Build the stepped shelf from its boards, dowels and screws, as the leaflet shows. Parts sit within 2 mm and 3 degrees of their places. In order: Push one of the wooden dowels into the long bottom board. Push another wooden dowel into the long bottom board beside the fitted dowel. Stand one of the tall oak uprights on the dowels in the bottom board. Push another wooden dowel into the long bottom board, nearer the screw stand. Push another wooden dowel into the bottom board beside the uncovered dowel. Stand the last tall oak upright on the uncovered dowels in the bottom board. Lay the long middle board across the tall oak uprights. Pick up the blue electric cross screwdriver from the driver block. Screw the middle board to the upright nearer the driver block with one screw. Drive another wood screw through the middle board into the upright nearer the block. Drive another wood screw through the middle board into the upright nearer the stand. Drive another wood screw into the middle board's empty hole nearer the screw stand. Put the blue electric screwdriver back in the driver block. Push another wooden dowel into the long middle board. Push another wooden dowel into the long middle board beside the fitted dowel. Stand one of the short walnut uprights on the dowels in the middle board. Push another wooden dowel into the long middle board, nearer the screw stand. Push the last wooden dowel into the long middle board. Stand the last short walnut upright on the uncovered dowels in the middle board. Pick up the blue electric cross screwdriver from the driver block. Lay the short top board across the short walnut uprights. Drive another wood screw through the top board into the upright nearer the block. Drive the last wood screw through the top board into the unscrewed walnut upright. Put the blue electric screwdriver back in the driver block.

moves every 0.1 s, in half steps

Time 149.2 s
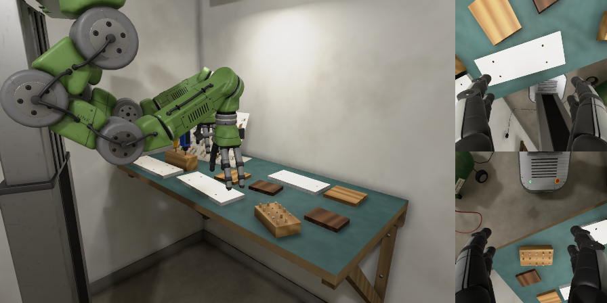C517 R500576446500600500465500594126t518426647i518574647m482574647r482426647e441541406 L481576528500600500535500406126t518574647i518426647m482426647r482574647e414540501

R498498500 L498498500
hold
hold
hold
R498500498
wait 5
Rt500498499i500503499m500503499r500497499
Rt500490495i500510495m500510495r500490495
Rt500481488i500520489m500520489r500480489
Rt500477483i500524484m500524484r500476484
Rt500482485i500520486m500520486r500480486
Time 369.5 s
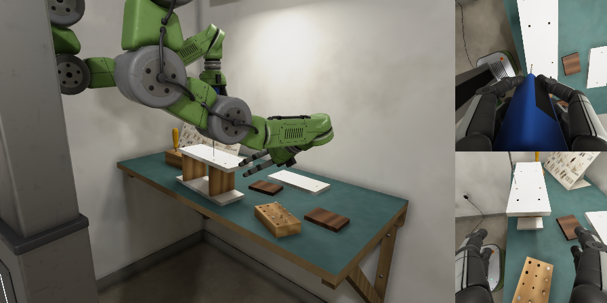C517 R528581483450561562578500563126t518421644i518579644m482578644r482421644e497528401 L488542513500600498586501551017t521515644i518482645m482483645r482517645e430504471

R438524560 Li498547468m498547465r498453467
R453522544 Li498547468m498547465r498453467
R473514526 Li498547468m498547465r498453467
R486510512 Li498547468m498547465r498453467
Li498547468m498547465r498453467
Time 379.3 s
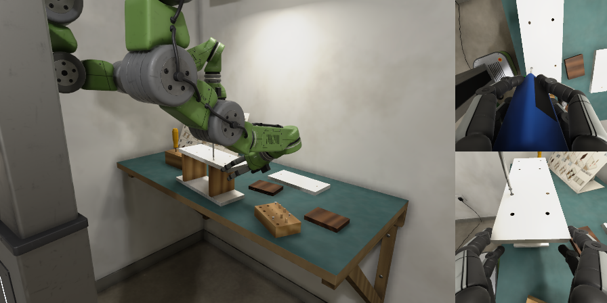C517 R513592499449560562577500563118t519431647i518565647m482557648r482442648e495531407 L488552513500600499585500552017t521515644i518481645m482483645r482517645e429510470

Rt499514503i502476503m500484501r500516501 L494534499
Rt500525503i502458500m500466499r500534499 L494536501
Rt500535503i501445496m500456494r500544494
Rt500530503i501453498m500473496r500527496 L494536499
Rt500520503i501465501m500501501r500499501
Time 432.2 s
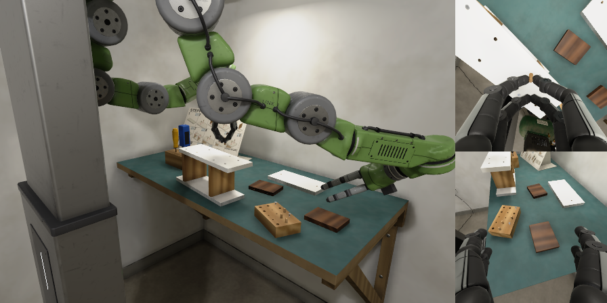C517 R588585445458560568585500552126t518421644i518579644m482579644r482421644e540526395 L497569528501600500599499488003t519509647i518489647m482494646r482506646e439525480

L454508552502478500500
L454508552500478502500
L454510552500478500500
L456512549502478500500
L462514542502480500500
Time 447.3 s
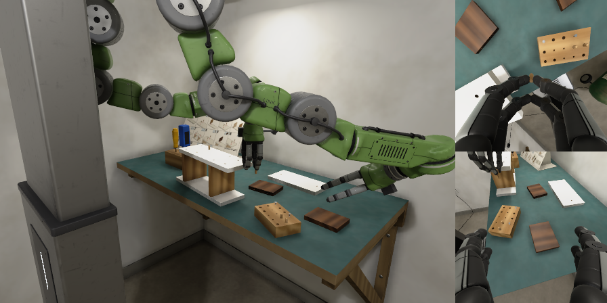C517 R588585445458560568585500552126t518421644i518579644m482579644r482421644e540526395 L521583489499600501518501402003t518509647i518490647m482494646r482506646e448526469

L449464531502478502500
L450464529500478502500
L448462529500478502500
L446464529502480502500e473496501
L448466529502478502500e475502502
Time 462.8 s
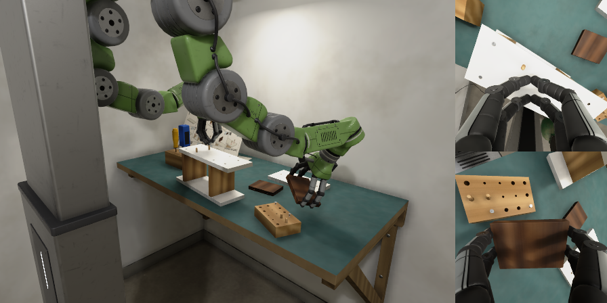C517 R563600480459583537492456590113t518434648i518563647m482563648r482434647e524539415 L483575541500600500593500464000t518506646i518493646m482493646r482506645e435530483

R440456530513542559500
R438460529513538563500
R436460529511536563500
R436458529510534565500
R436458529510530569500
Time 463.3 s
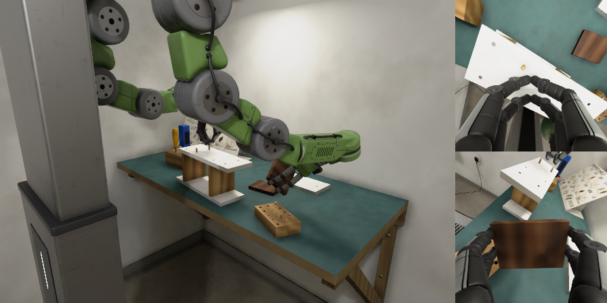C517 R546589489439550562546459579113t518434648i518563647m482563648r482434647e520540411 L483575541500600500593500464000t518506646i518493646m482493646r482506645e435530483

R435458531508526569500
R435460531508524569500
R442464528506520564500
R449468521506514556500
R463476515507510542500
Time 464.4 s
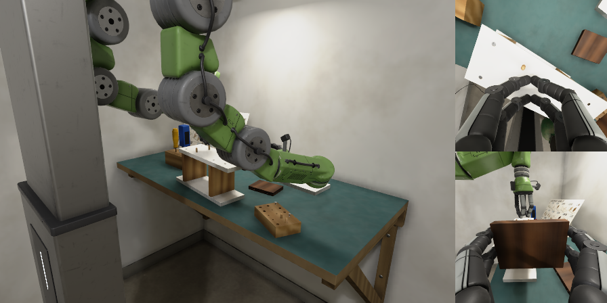C517 R528575498437500578578500563113t518434648i518563647m482563648r482434647e510544408 L483575541500600500593500464000t518506646i518493646m482493646r482506645e435530483

R498480500t500540502r500572489e504478503 L498480498e503486505
R498464500e504462503 L498464500e502468502
R498454498e504454503 L498454500e502456502
R498456498e504456503 L498456498e502456502
R498468498e504470503 L498468498e502470502
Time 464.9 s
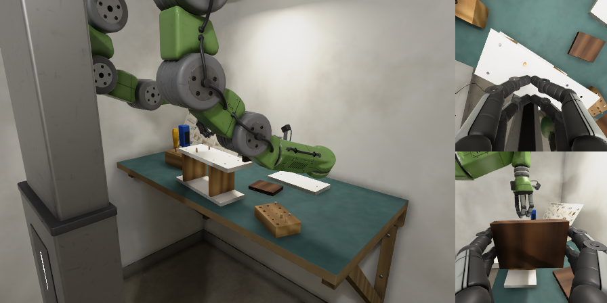C517 R528567498437500578578500563113t518434648i518563647m482563648r482434647e510536408 L483567541500600500593500464000t518506646i518493646m482493646r482506645e435522484

Re502486502 Le502488502
hold
hold
hold
hold
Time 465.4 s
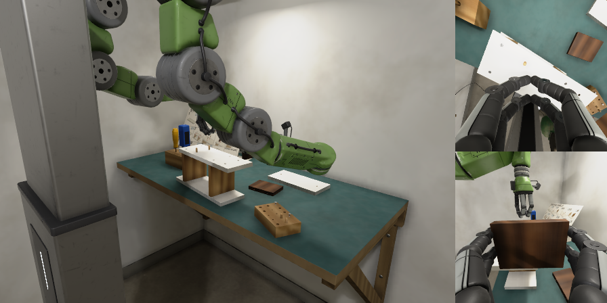C517 R528565499437500578578500563113t518434648i518563647m482563648r482434647e510534408 L483565541500600500593500464000t518506646i518493646m482493646r482506645e435520484

B500501500
B498509500
B494522500
B490536500
B487546500
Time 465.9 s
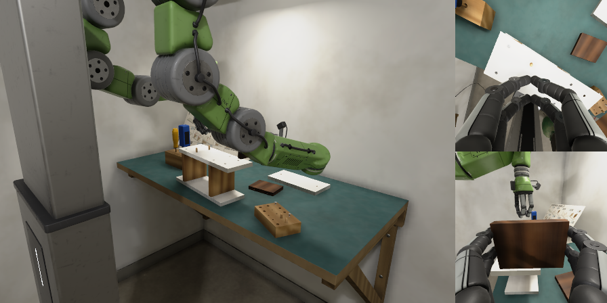C517 R523566502437499578578501563113t518434648i518563647m482563648r482434647e502534412 L478565545499600501593501464000t518506646i518493646m482493646r482506645e427520488

B486552500
Rt500539502m500436492r500573489 B486553500
B487548500
B489538500
B493525500
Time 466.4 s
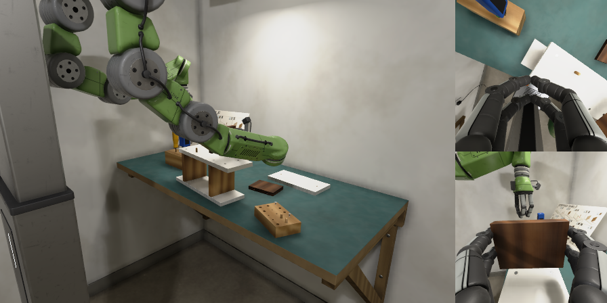C517 R496565517437501578578500563113t518434648i518563647m482563648r482435647e480534426 L451565560500600500593499464000t518506646i518493646m482493646r482506645e405520501

hold
hold
hold
hold
hold
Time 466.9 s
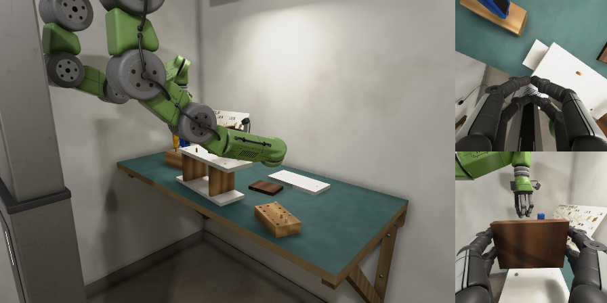C517 R497566517437500578578501563113t518434648i518563647m482563648r482435647e478534427 L452565560499600500593501464000t518506646i518493646m482493646r482506645e403520502

hold
hold
hold
hold
hold
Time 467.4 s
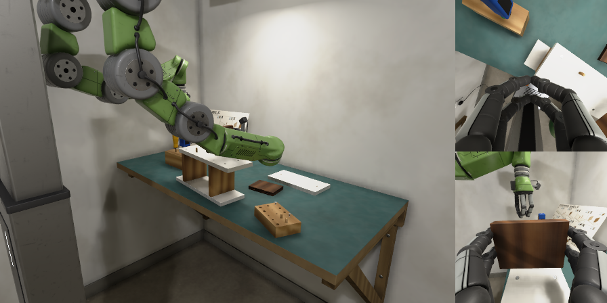C517 R495565518437500578578500563113t518434648i518563647m482563648r482435647e478534427 L450565560500600500593500464000t518506646i518493646m482493646r482506645e403520503

hold
R490496510 L508488491500506500500m500504499
R477494526 L519476485500514500500
R460492550 L540460473500524500500
R448490570502500502500 L558444464500534500500
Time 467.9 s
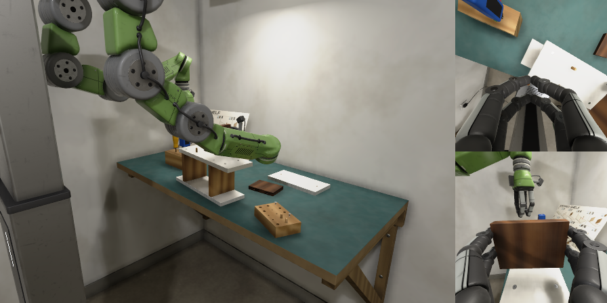C517 R492565523437500578578500563113t518434648i518563647m482563648r482435647e477534429 L456561557500600500589500455000t518506646i518493646m482494646r482507645e405517502

R442490583e496500520 L571430454500542500500e536442501
R442494585r500574488e493494539 L576426451500546500500r500496499
R451500568 L570438454500542500500
R465508548 L556454463498534498500
R479514525500502500500 L535474474498522498500
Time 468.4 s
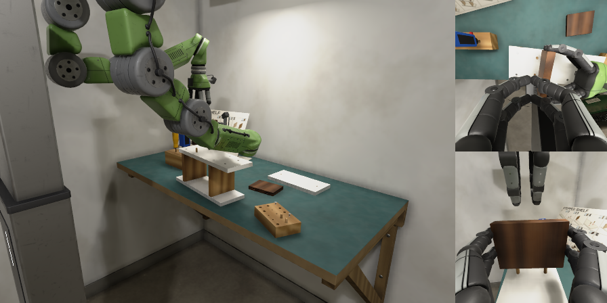C517 R479564542437499577577501563113t518434648i518563647m482563648r482435647e475533438 L474545546500600500567501426000t518506646i518493646m482494646r482507646e414504502

R490510508 L517488485500512500500
R496506499 L505498493
Lt500498499
L498498498500500498500
L498498500
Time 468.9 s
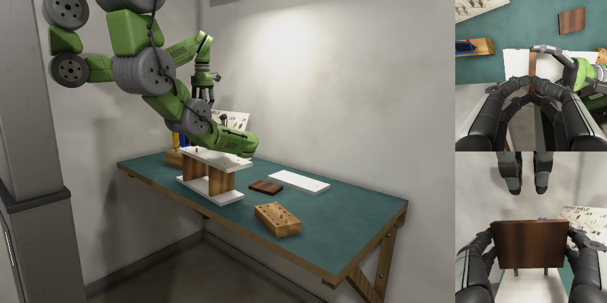C517 R478566543437499578578501563113t518434648i518563647m482563648r482435647e475533439 L476544545500600501563501422000t518506646i518493646m482494646r482506646e416503502

hold
hold
hold
L496498497
hold
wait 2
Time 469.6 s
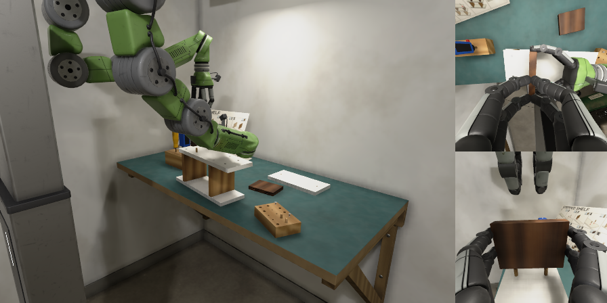C517 R478566543437499578578501563113t518434648i518563647m482563648r482435647e475533439 L476543545500600501563500422000t518506646i518493646m482494646r482506646e415503502

R498500500 L498502498
R496502499502498502500t501538502r499575488 L498506498
R496506501 L496512497
R496510501 L496518497
R494510501 L496524497t500497499m500503498
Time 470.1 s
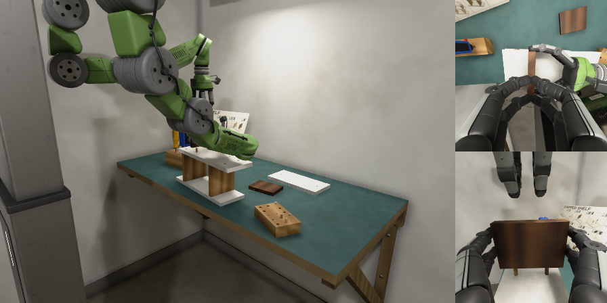C517 R477568544437497577577501563113t519434648i518563647m482563648r482435647e476533441 L476547545500600500563500422000t518506646i518493646m482494646r482506646e415505502

R494510499 L498526498
R496510497 L496528497e498510500
R498510498 L496526499e496506499
R498508498 L496524499
R496510497 L498520500
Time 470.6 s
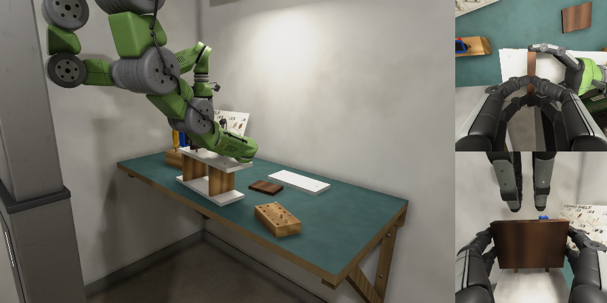C517 R477570544437497577577501563113t519434648i518563647m482563648r482435647e477533442 L476554545500600501563501422000t518505646i518492646m482493646r482506646e414508501

R496510497 L498514500
R496512497 L498510500498500500500
hold
hold
L500500500
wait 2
L500502500t500498499
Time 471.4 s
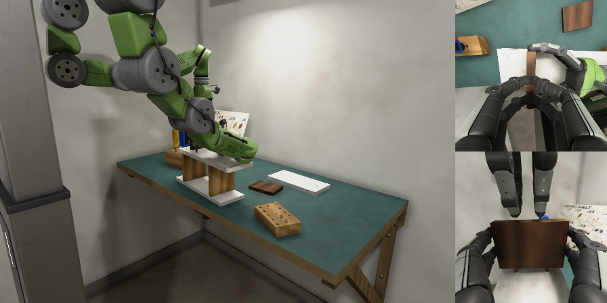C517 R477570544437497577577501563113t519434648i518563647m482563648r482434647e477533442 L475556544500600500563500422000t518505646i518492646m482493646r482506646e414509501

L500506502
L499510504
R497512495 L499512504
R497516495 L499514504
R496518497 L500516502
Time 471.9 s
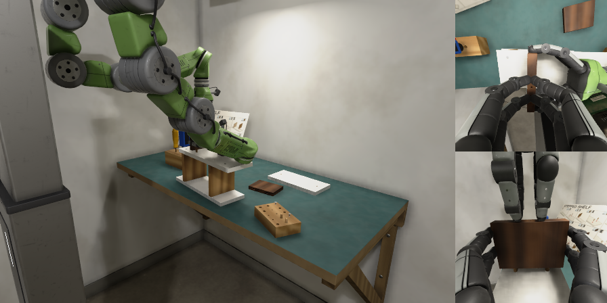C517 R477571544437497577577501563113t519434648i518563647m482563648r482434647e478532443 L476558545500600500563500422000t518506646i518493646m482493645r482506646e414510501

R496520497 L498522502t500494498i500508497m500508497r500492497
R497524495t499537502m500437492r500576487 L498526502t500493497i500509496m500509496r500491496
R496526497 L498530502t500493498i500510497
R496528497 L496534501m500509497
R496532497t499540502i500433489m500433490r500570490 L495540503t500493498
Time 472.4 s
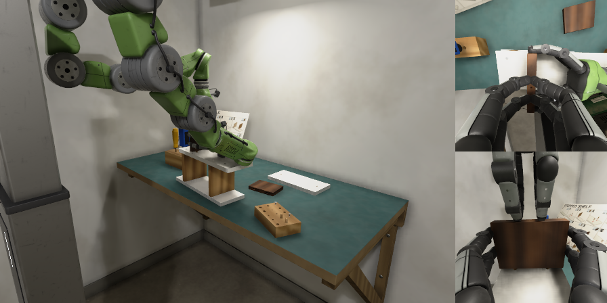C517 R477572544437497577577500563113t519434648i518563647m482563647r482434647e479532445 L476560545501600501563500422000t518505646i518493646m482494645r482505645e414512501

R496534497 L495544503
R496536497 L495548503i500510496m500510497
R497538495 L495552503t500492497r500491497
R496538497 L495556503
R496540497 L495558503
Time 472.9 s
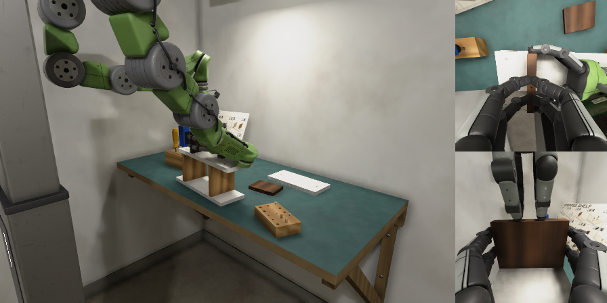C517 R477574544437496577577500563113t519434648i518563647m482563648r482434647e481530448 L476561545502600501562500422000t518505646i518493646m482494645r482505645e414513502

R496540497 L495558503
R496538497496500501500 L493558503
R496538497
hold
hold
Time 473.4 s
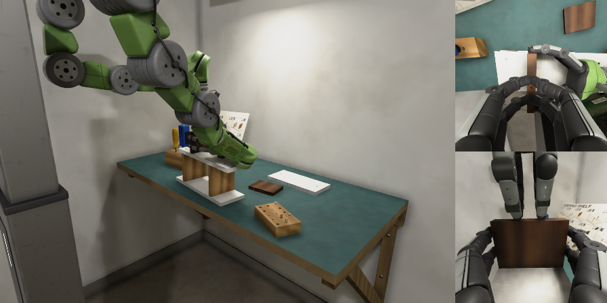C517 R477575544437495578578500563113t520434648i518563647m482563648r482434647e482530449 L476561545502600501562500422000t518504646i518493646m482494645r482505645e414513502

R496532497 L495548503
R496524497 L496538501
R496518497 L498524502
R498510498t499531504i500448497m500448497r500554498 L498510502t500493498
R498504498t500510502i500482502m500482502r500519503 L500502500t500497499i500506498m500505498r500496498
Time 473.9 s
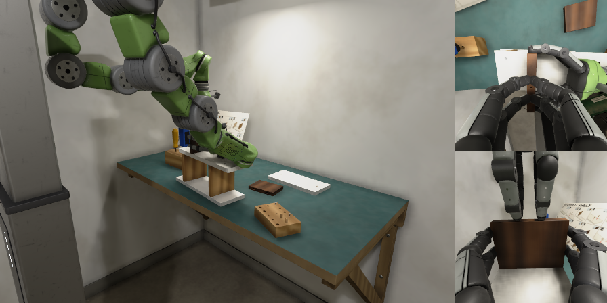C517 R477574544437497577578500563114t519433648i518563648m482563648r482434647e480532446 L476561545500600500563500422000t518504646i518493646m482494646r482506646e414512502

R498500498t501500500i500501500m500501500r500499500 L500494500t500506500i500498500m500497500r500504500
R496498497t500499500i500502500 L498490500t501511501i500492501m500491501r500510501
Rt500499500i500502500m500502500r500499500 L498488498t500510501i500491501m500491501
Rt500499501i500502501m500502501r500499501
Rt500496500i500506500m500506500r500495500 Lt500503500i500497500
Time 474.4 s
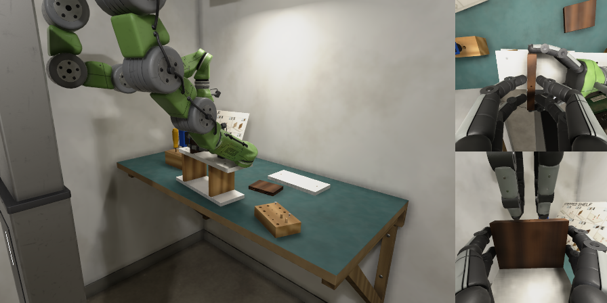C517 R477574544437497577577501563122t520429648i518567648m482567648r482430647e478533444 L476560545500600500563500422015t518515647i518484647m482485647r482515647e414511501

Rt499491497i500511498m500511498r500491498
R498500498t499493497i500510497m500509497r500493498
R503500494m500506497
R508500487t499500499
R514500478m500502499 L498498498
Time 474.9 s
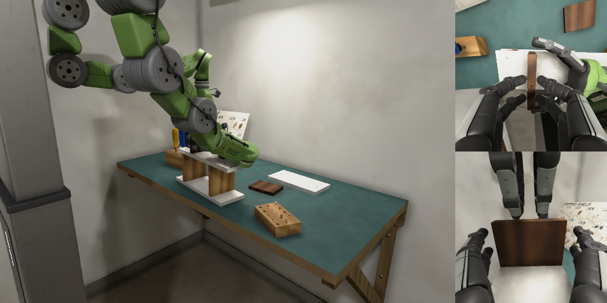C517 R478574543437497577577501563126t519422645i518577645m482577645r482423645e479533443 L476560545500600500563500422016t518516647i518484647m482484647r482515647e414511501

R522500469498502498500i500501499 L498492498
R536498460493508495500t500499499i500502499m500502499r500498499 L501484496
R549496452486514489500 L508478491
R563496446476522485500r500499499 L526474480
R574494442469530482500 L544474471
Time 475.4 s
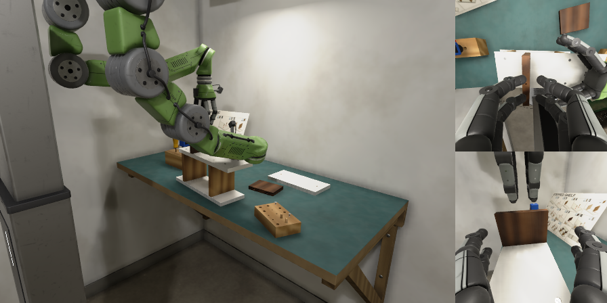C517 R491574532448513584585502553126t518421644i518579644m482579644r482421644e474535431 L480554543500600500563500422016t518516647i518484647m482484647r482515647e416509501

R580494442463536479500 L566478459
R586494443459538480500 L578486449
R587494445456540484500 L571502446
R587492445456540486500 L553524447
R583494444455538490500 L522554447
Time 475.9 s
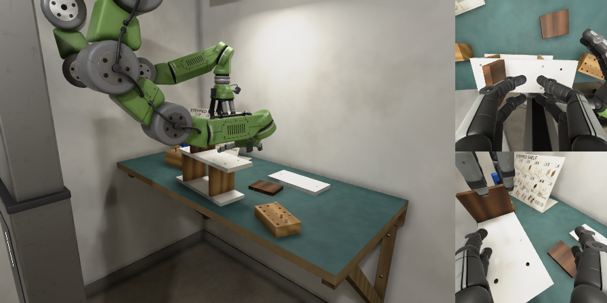C517 R515573517482552584598502520126t518421644i518579644m482579643r482421644e465533418 L497556530499600500563500422016t518516647i518484647m482484647r482516647e427507500

R580496442452538493500 L495574448
R571502436452540495500 L480584456500500498500
R564508430452540497500 L476576463
R559514421453538503500 L480558474
R556520417452538507500 L487536483
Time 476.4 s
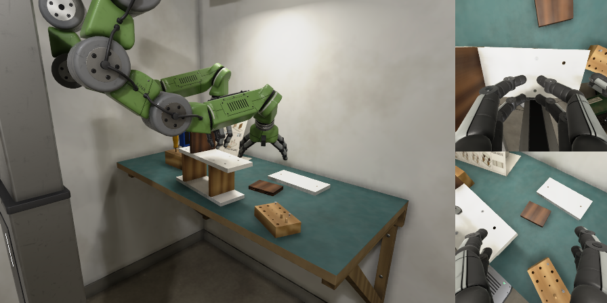C517 R535576497508582557599502484126t518421644i518579644m482579643r482421644e466528418 L493574520500600500563500422016t518516647i518484647m482484647r482516647e422518494

R552524416451538509500 L493516493
R550524416453538512500
R552522414454538516500 L498500500
R550522416456536518500
R547520421460532519500
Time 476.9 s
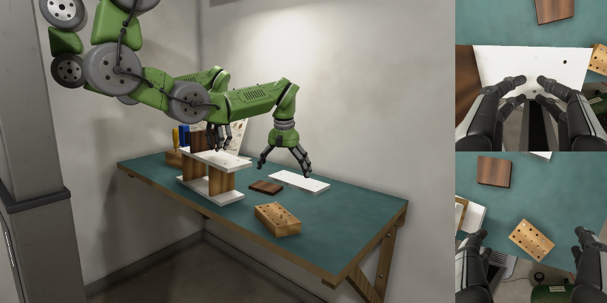C517 R549582474508598517587501451126t518421644i518579644m482579643r482421644e476522423 L493575520500600500563500422016t518516647i518484647m482484647r482516647e420520493

R541518432466530518500
R529512451475522514500
R516508468484514509500
R505502485
hold
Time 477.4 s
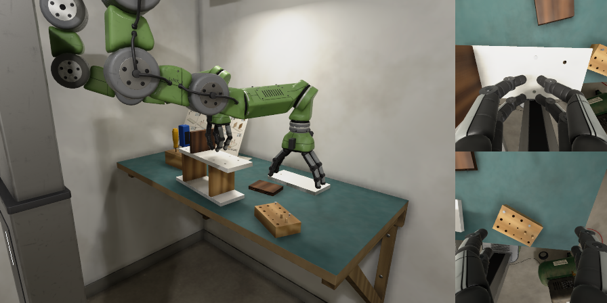C517 R555585463500600501579501438126t518421644i518579644m482579643r482421644e486517427 L493575520500600500563500422016t518516647i518484647m482484647r482516647e420520493

Re505486505
hold
hold
hold
hold
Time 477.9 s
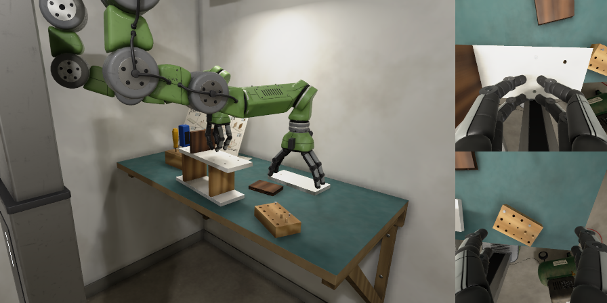C517 R555585464500600501579500439126t518421644i518579644m482579643r482421644e486516427 L493575520500600500563500422016t518516647i518484647m482484647r482516647e420520493

hold
R496498501
hold
hold
hold
L498500502 B501497500
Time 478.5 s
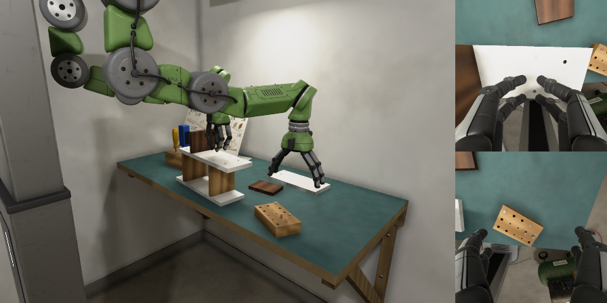C517 R555585464500600501579500439126t518421644i518579644m482579643r482421644e486516427 L493575520500600500563500422016t518516647i518484647m482484647r482516647e420520493

B503488500
B506475500
B509463500
B511454500
B512448499
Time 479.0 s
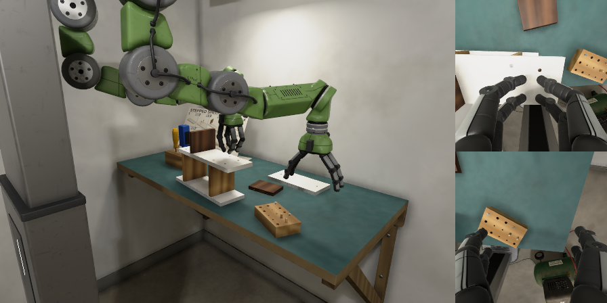C517 R569585455501600501579500439126t518421644i518579644m482579643r482421644e499516419 L507576511500600500563500422016t518516647i518484647m482484647r482516647e433520486

L503498494 B512447499
B512451500
B510458500
B507468500
R491494506498500500500 B504481500
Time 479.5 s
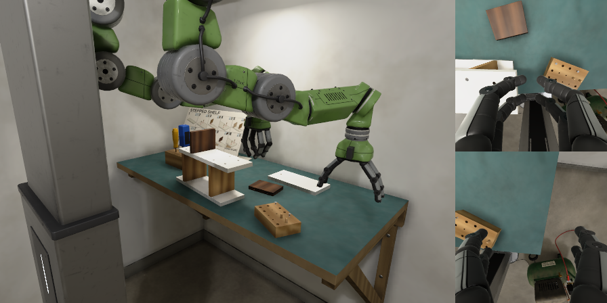C517 R589585442500600501579501439126t518421644i518579644m482579643r482421644e519516406 L528576498500600500563500422016t518516647i518484647m482484647r482516647e453520472

hold
hold
L497506493500498500500 B500500500
L504514476500496500500
L517530452500492500500
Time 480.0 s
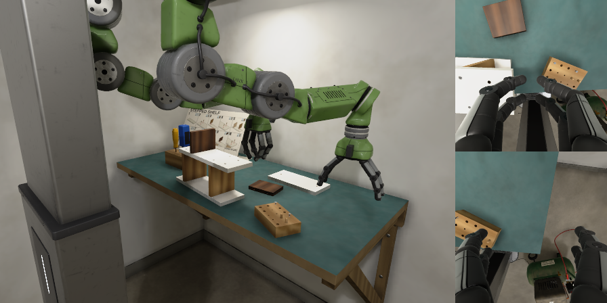C517 R589585442500600500579500439126t518421644i518579644m482579643r482421644e521516405 L528578495500600500564500423016t518516647i518484647m482484647r482516647e455520470

L526542434500490500500
L527554420500486500500
L526558413500484498500
L525562411500484498500
L525562411498484498500
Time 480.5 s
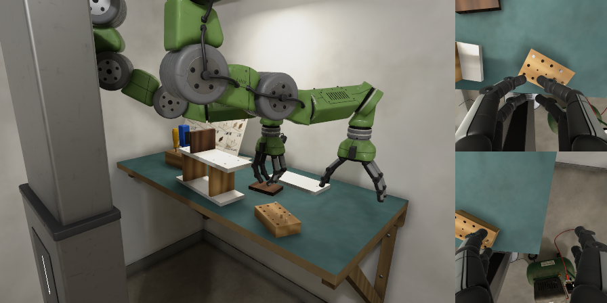C517 R590585442500600500579500439126t518421644i518579644m482579643r482421644e522516405 L536593473499600500574501432016t518516647i518484647m482484647r482516647e459525464

L524562415498484498500
L525560421498486498500
L520552437498490498500
L512542455500492498500
L504530476
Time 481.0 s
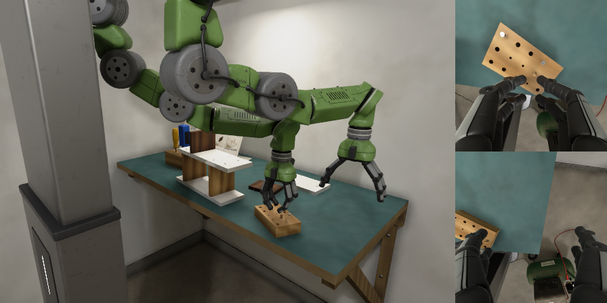C517 R590585442500600501579500439126t518421644i518579644m482579643r482421644e522516405 L541607457499600500580501440016t518516647i518484647m482484647r482516647e466527457

L500516490498498498500
L496508497
hold
hold
hold
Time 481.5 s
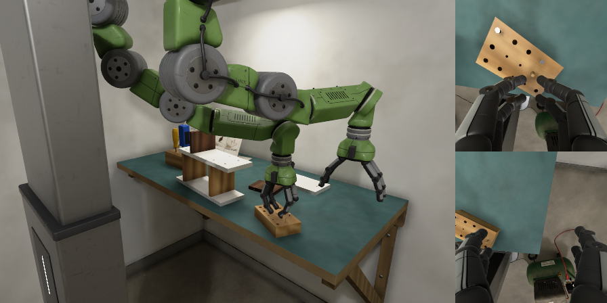C517 R590585442500600500579500439126t518421644i518579644m482579643r482421644e522516405 L542609456500600500581500441016t518516647i518484647m482484647r482516647e466527457

L500502500
L500506500
L500512500
L500516500
L498518500
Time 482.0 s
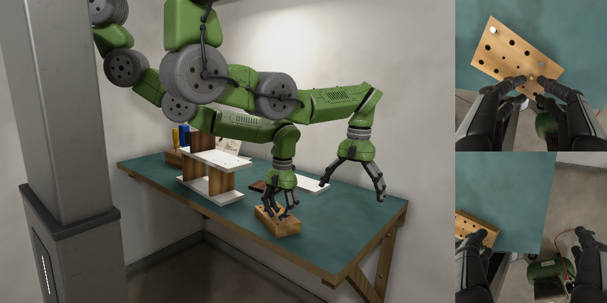C517 R590585442500600500579500439126t518421644i518579644m482579643r482421644e522516405 L542612456500600500580500441016t518516647i518484647m482484647r482516647e468527457

L498518498
L498514498
L498506500502500498500
L498502502
L496500501500500500500
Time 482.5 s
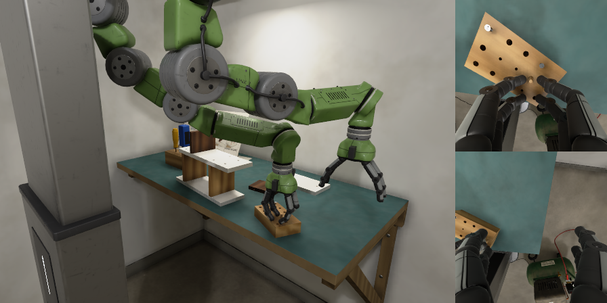C517 R590585442500600501579500439126t518421644i518579644m482579643r482421644e522516405 L543615456500600501580500441016t518516647i518484647m482484647r482515647e469527457

hold
hold
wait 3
L496500499t500496500i500503500m500503500r500496500
Lt500494500i500505500m500506500r500494500
L496498499i500505500
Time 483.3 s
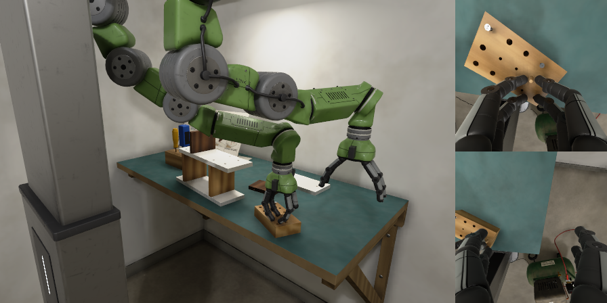C517 R590585442500600501579500439126t518421644i518579644m482579643r482421644e522516405 L542615456500600500581500441009t518512647i518487647m482488647r482512647e469527457

Lt500494500i500505500m500506500r500494500
Lt500494500i500506500m500506500r500494500
Lt500499500i500501500m500506500r500494500
Lt500497498i500506497m500504498r500496498
Lt500493496i500511494m500508495r500492495
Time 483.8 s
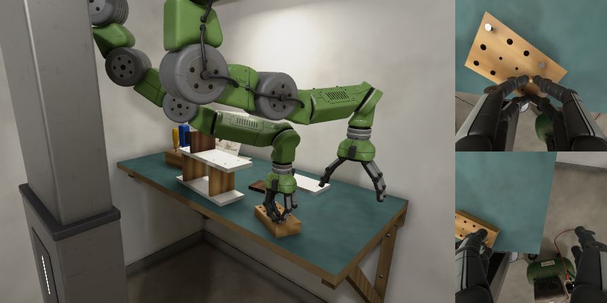C517 R590585442500600501579500439126t518421644i518579644m482579643r482421644e522516405 L542615456500600500580500441004t518510647i518489647m482493647r482506647e469527457

Lt500491496i500512495m500509495r500491495
hold
hold
L498496500
L498494500
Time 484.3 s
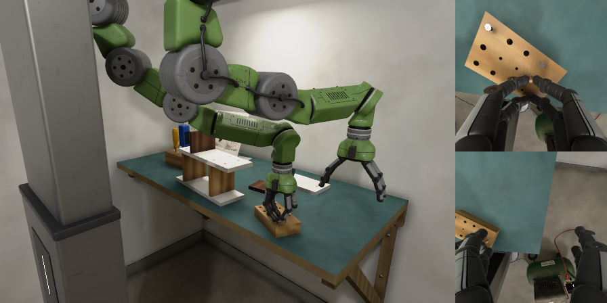C517 R590585442500600501579500439126t518421644i518579644m482579643r482421644e522516405 L542614456500600500580500441003t518509647i518490647m482494646r482506646e469527457

L496492499
L496492499
hold
hold
hold
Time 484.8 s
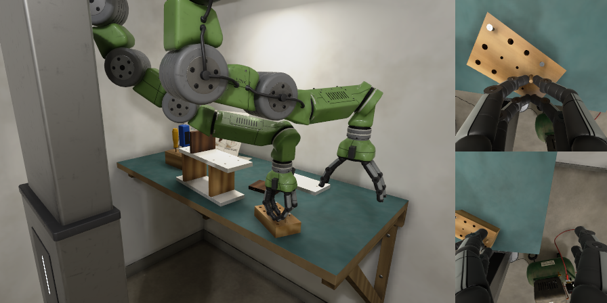C517 R590585442500600501579500439126t518421644i518579644m482579643r482421644e522516405 L542613456500600500581500441003t518509647i518490647m482494646r482506646e468527457

L498494502
L498488502
L498478500
L496472499
L495462503
